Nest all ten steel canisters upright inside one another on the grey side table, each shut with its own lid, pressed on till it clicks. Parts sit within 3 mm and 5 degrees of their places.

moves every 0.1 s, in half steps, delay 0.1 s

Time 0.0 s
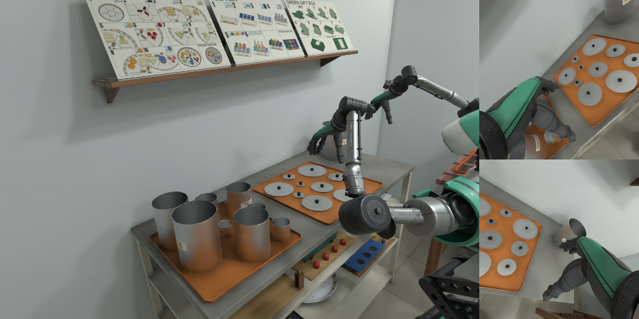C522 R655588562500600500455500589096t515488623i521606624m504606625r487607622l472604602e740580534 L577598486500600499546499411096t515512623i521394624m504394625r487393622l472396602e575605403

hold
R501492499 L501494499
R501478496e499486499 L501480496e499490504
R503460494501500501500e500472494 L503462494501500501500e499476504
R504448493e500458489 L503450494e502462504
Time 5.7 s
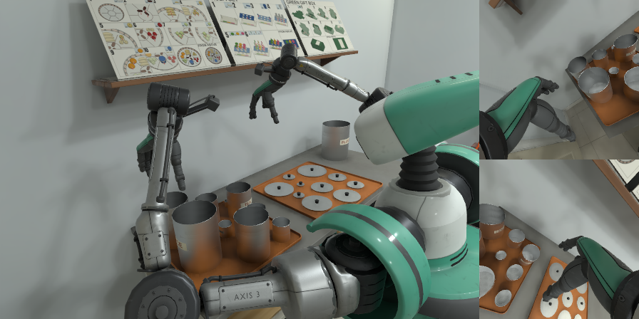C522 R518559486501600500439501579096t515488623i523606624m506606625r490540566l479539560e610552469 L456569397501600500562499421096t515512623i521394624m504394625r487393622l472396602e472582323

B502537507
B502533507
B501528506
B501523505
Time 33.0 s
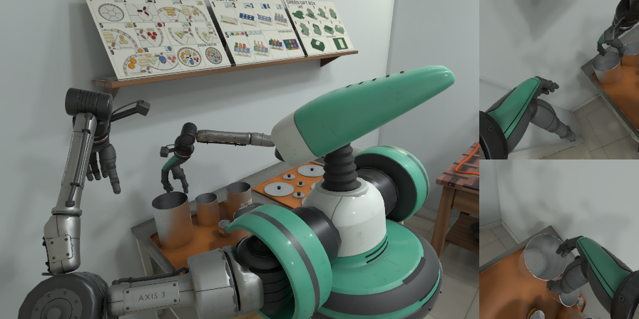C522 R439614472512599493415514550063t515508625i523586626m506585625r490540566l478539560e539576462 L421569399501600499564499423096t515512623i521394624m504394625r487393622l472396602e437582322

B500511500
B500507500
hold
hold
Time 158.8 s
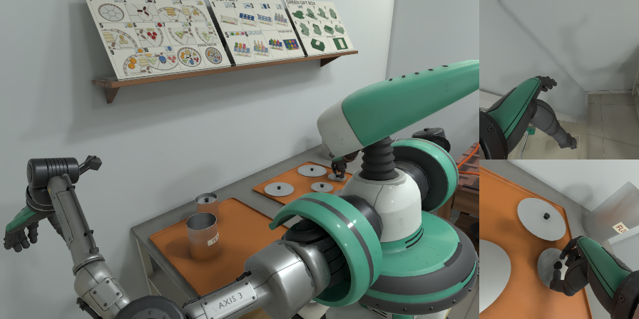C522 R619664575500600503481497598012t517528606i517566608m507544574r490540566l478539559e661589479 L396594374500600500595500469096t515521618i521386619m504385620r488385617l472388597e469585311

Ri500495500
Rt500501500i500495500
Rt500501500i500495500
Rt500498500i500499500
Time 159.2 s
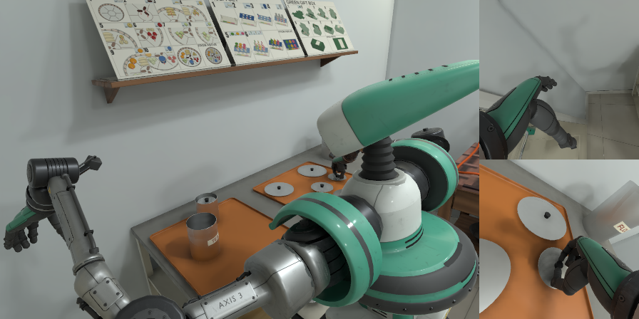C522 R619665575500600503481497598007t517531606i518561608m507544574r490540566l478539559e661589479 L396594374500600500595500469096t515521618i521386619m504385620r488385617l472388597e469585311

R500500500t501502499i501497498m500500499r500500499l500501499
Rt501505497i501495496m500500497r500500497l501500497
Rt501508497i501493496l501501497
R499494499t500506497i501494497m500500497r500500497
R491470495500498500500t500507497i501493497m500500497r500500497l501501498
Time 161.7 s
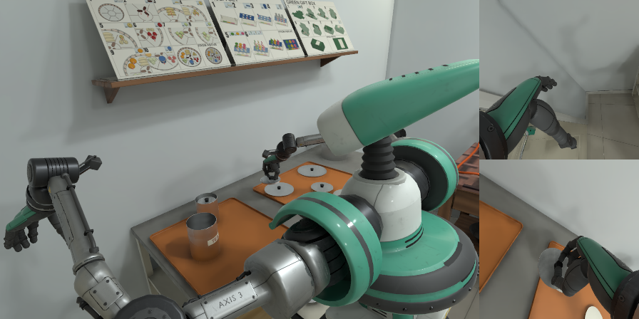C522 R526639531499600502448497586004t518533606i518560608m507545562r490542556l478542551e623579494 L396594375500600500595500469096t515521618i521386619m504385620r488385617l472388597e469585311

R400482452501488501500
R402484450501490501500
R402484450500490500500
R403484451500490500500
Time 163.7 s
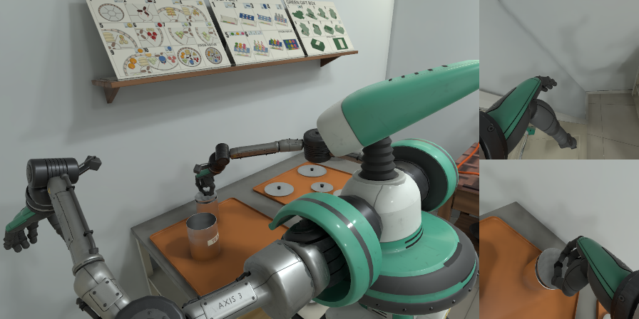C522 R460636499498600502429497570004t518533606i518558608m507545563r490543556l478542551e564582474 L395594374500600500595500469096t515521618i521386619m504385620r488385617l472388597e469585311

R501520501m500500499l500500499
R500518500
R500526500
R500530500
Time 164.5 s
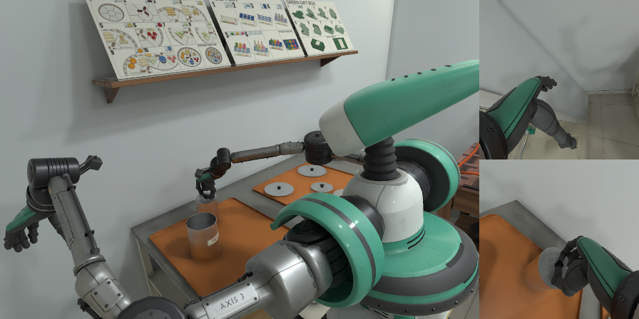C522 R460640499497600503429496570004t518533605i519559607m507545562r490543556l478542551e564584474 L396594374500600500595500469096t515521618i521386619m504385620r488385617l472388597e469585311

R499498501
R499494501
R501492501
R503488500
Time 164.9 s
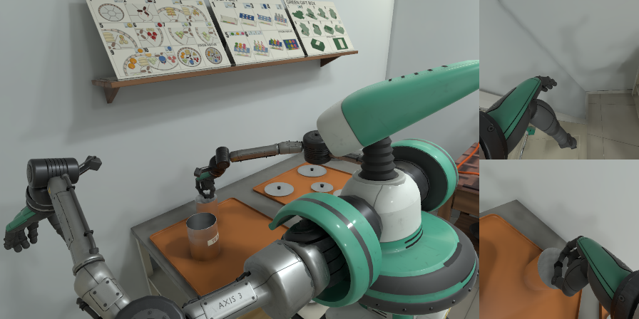C522 R460639499498600502429497570004t518533606i519558608m507545562r490543556l478542551e564584474 L395594375500600500595500469096t515521618i521386619m504385620r488385617l472388597e469585311

R501484499
R500480500
R500480500
R501486499
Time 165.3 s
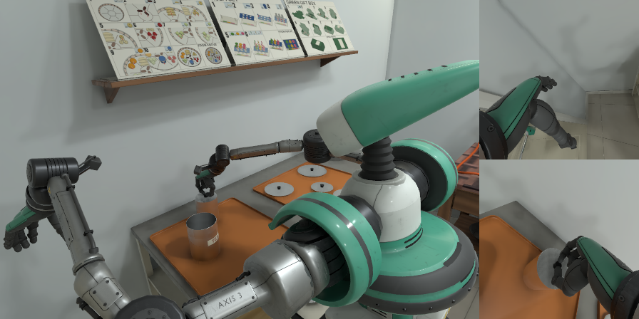C522 R460636499498600502429497570003t517533607i519558609m507545562r490543556l478542551e564583474 L395594375500600500595500469096t515521618i521386619m504385620r488385617l472388597e469585311

hold
hold
hold
hold
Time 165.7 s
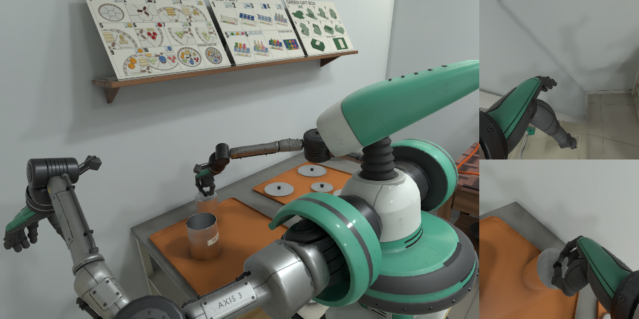C522 R460636499498600502429497570003t517533607i519558609m507545562r490543556l478542551e564582474 L395594375500600500595500469096t515521618i521386619m504385620r488385617l472388597e469585311

hold
R501482499
R501470499
R501456499500498500500
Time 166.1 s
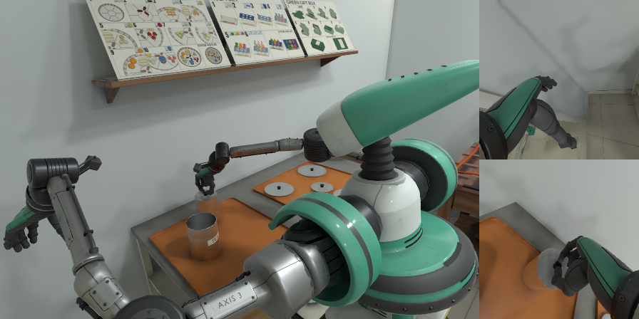C522 R460634499498600502429497570003t517533607i519558609m507545562r490543556l478542551e564582474 L395594375500600500595500469096t515521618i521386619m504385620r488385617l472388597e469585311

R501444496
R501430490500498500500
R502426480499498501500
R503424467500496500500
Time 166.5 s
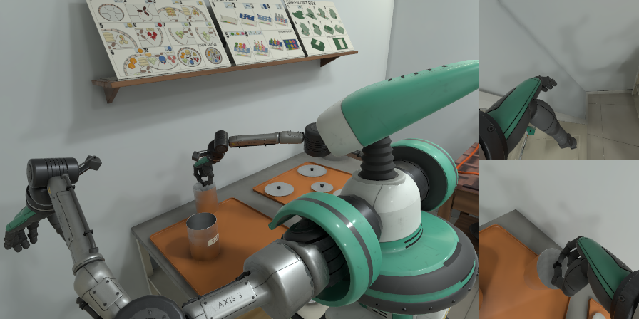C522 R460622498498600502428497569003t517533607i519558609m507545562r490543556l478542551e564577474 L395594375500600500595500469096t515521618i521386619m504385620r488385617l472388597e469585311

R504424457500496500500
R505432445
R505442436499498499500
R504454428499496499500t502519488
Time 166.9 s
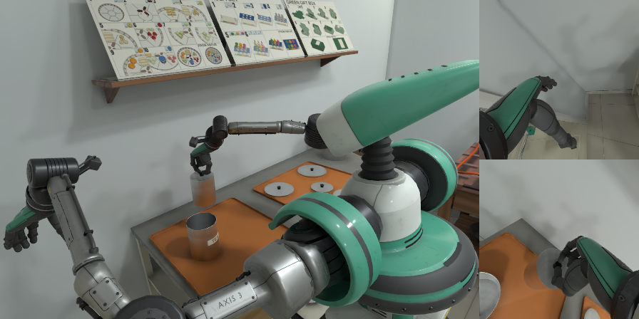C522 R461607488498600502426497567003t517533607i519558609m507545562r490543556l478542551e565569473 L395594375500600500595500469096t515521618i521386619m504385620r488385617l472388597e469585311

R505462423
R505466421499496499500
R507470419
R507476419499498501500
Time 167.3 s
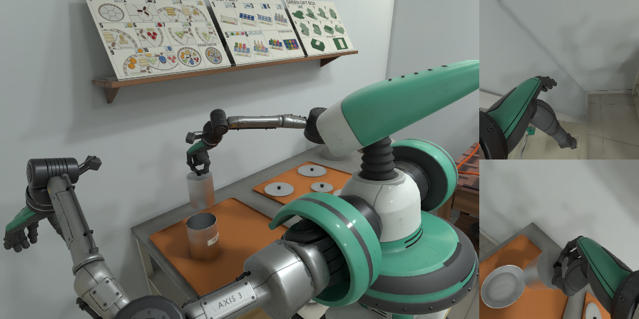C522 R461600471498600501424498565003t517533607i519558609m507545562r490543556l478542551e565564470 L395594375500600500595500469096t515521618i521386619m504385620r488385617l472388597e469585311

R505482421499498501500
R504494430499496499500
R503508443
R501520466
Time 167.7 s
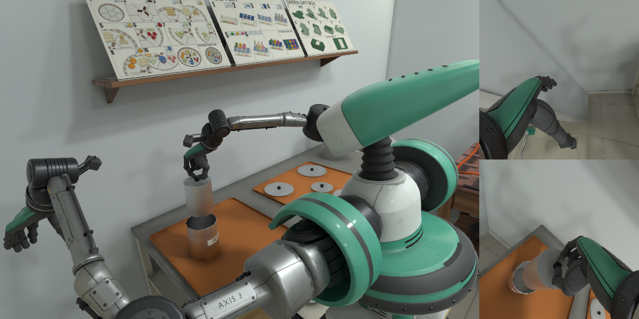C522 R462598454498600500423498564003t517534607i519558609m507545562r490543556l478542551e564560466 L395594374500600500595500469096t515521618i521386619m504385620r488385617l472388597e469585311

R501526487
R503518497
hold
hold
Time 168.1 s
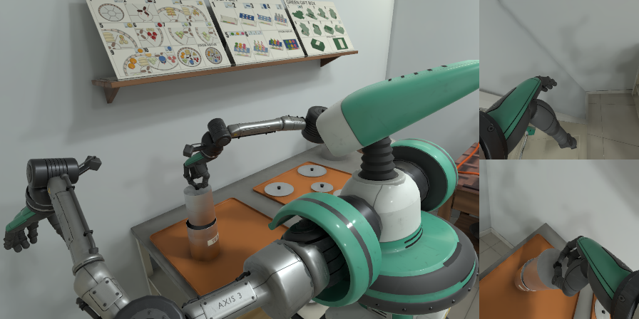C522 R462603452498600500423499564003t517534607i519558609m507545562r490543556l478542551e563562466 L395594375500600500595500469096t515521618i521386619m504385620r488385617l472388597e469585311

hold
hold
hold
hold
R503496500
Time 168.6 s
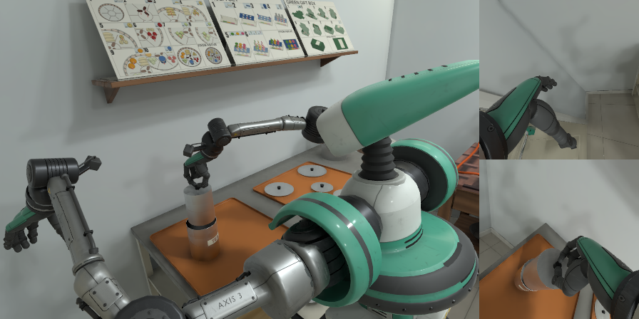C522 R463603452498600500423499564003t517534607i519558609m507545562r490543556l478542551e563562466 L395594374500600500595500469096t515521618i521386619m504385620r488385617l472388597e469585311

hold
hold
R499502501
R494512503
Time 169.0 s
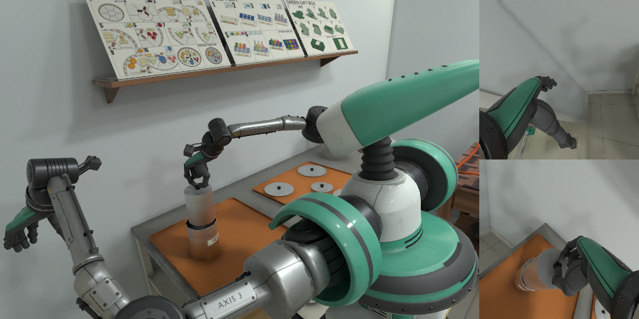C522 R463603452498600500423499564003t517534607i519558609m507545562r490543556l478542551e563562466 L395594374500600500595500469096t515521618i521386619m504385620r488385617l472388597e469585311

R494522503
R499530501
R501542499500498503500e501528514 Le501500501
R504550498e502536518
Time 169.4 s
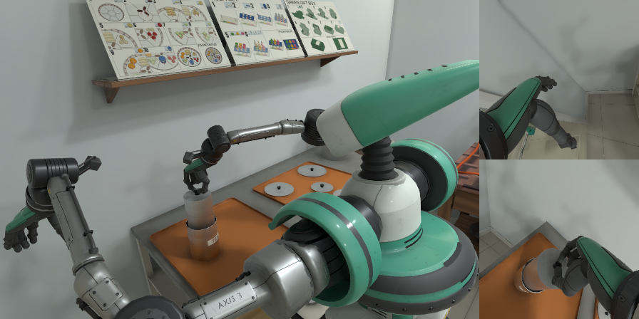C522 R462609452498600500423499564003t517534607i519558609m507545562r490543556l478542551e562564467 L395594374500600500595500469096t515521618i521386619m504385620r488385617l472388597e469585311

R503556500e498540514
R503560500501502501500e495548512
R501562499e496550510
R500558497e499546507
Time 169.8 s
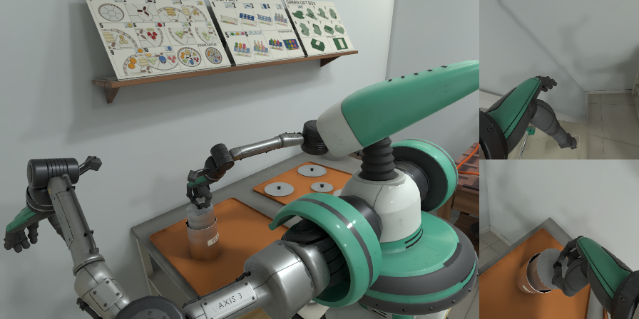C522 R462623452497600501423497564003t517534607i519558609m507545562r490543556l478542551e562573470 L395594375500600500595500469096t515521618i521386619m504385620r488385617l472388597e469585311

R501556499e496550504
R501548499
R503534500
R501522499t503518489
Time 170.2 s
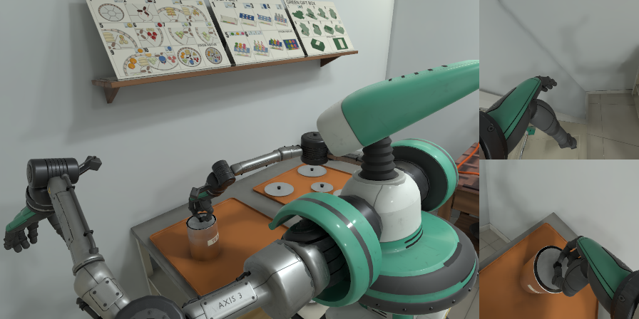C522 R462635452497600501423497564003t517534607i519558609m507545562r490543556l478542551e561583471 L395594375500600500595500469096t515521618i521386619m504385620r488385617l472388597e469585311

hold
R501500499
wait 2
Rt502510495i502490494
R500498500t500500501i500499500
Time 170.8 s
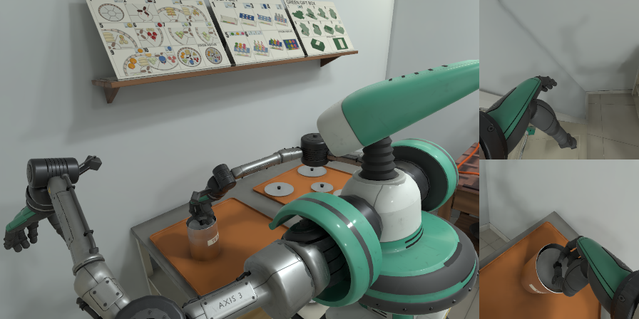C522 R462637452497600501423497564003t517534607i519558609m507545562r490543556l478542551e561584471 L395594375500600500595500469096t515521618i521386619m504385620r488385617l472388597e469585311

R500496500t500499500i500501500
Rt499498500i499502500
R500496500t500498499i500502499
R501492501t500497500i500503500
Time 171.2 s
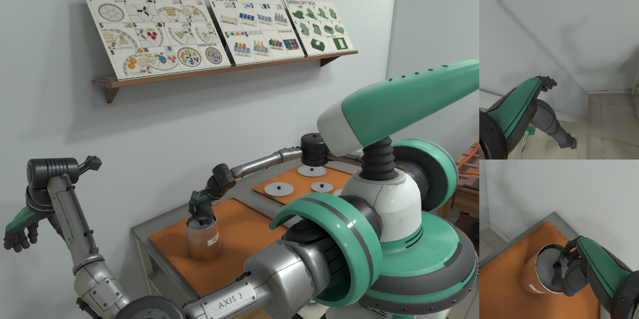C522 R462637452497600501423497564006t517532607i519560609m507545562r490543556l478542551e561584471 L395594374500600500595500469096t515521618i521386619m504385620r488385617l472388597e469585311

R507470504t500492499i499509499m500499504r500500503l500498503
R517450511500502500500t500495500m500498507r500499503l500499503
R544456532500506500500i499505499m500498508r500498507l501498506
R570476554500508500500m499499507r500499504l500499503
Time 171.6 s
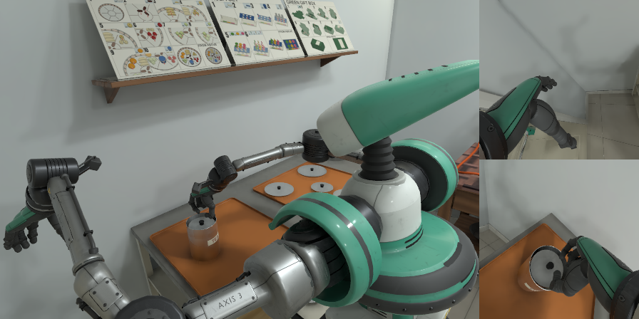C522 R465629454497600501424497564016t517525606i518568608m507543567r490542558l478541553e562581472 L395594374500600500595500469096t515521618i521386619m504385620r488385617l472388597e469585311

R582496565500508500500m499500505
R583508566500510500500r500500502l500500502
R583516563500510497500
R583520563500510497500
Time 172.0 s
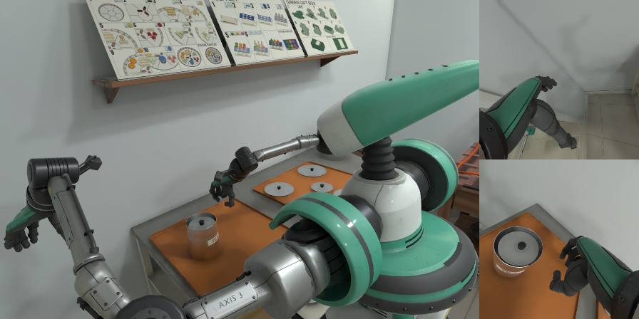C522 R482629467496600502428496570015t517525607i518568608m506543574r490541563l478540557e577580484 L396594375500600500595500469096t515521618i521386619m504385620r488385617l472388597e469585311

R583520563500508497500r500500502l500500502
R583518563499508499500
R583518563500510500500
R583520563501510499500r500499501l501500501
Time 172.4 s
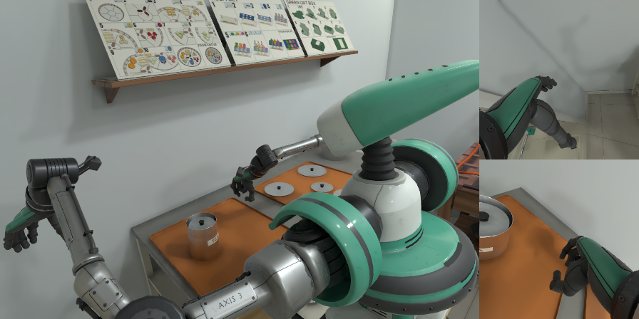C522 R500633481497600502433497574015t517525607i518568608m506543574r490541565l478540559e596581492 L395594374500600500595500469096t515521618i521386619m504385620r488385617l472388597e469585311

R583520563500508497500
R580518563500508497500
R580516563500510500500
R583516563500510500500
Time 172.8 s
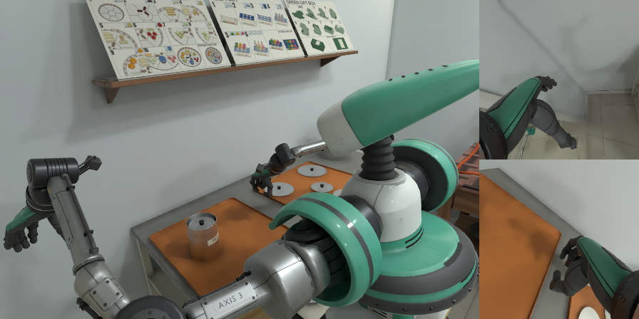C522 R518637495497600502438497579015t517525607i518568608m506543574r490540566l479539560e616584495 L396594374500600500595500469096t515521618i521386619m504385620r488385617l472388597e469585311

R583518563500508497500
R582518562500508497500
R582518562500510500500
R582518562500510500500
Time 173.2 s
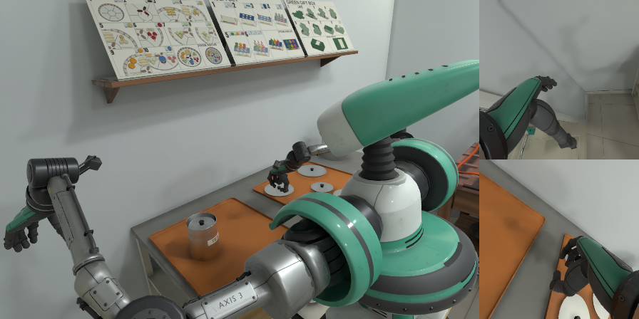C522 R536641509498600502444497583015t517525607i518568608m506543574r490540566l479539560e634586493 L396594374500600500595500469096t515521618i521386619m504385620r488385617l472388597e469585311

R582518562500510500500
R583518563500510500500
R582516565501508499500
R580516563501508499500
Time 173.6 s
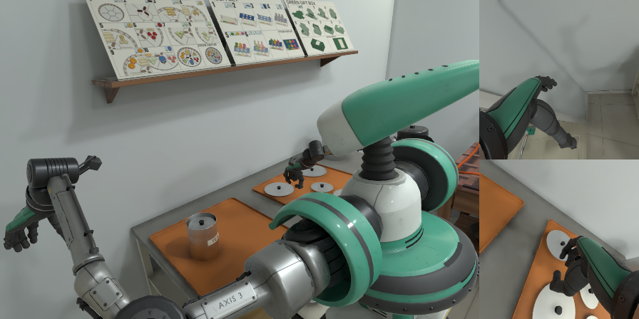C522 R554645522498600502450497586015t517525607i518568608m506543574r490540566l479539560e650588486 L396594374500600500595500469096t515521618i521386619m504385620r488385617l472388597e469585311

R582518562500510500500
R582518562500510500500
R583518563500510500500
R583518563500510500500
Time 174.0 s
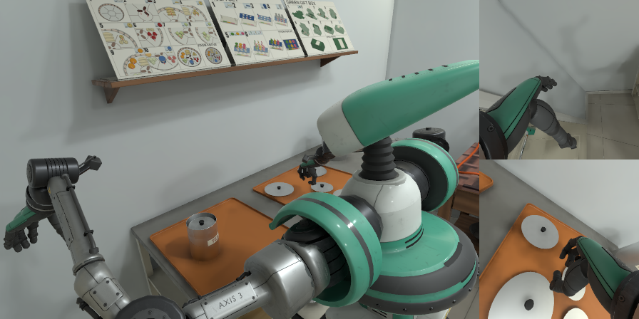C522 R572650536499600502456497590015t517525607i518568608m506543574r490540566l479539560e660589480 L396594374500600500595500469096t515521618i521386619m504385620r488385617l472388597e469585311

R582522562501508499500
R574528558501508499500
R555536543500508500500
R535538527
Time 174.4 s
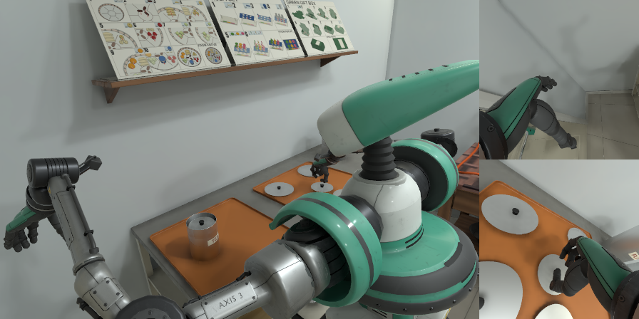C522 R589655549499600502462497592015t517525607i518568608m506543574r490540566l479539560e665589475 L396594374500600500595500469096t515521618i521386619m504385620r488385617l472388597e469585311

R516524512
hold
hold
hold
